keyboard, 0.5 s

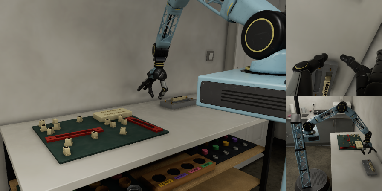R 86 304 1416, -6 100 5, -73 -7 67, 37, tips 0 -32 176, 30 125 157, 0 29 178, -30 125 157. Base. Camera 395, 0 21 98, 100 -2 0

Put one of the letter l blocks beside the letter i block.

> a115 s96 q10 x1
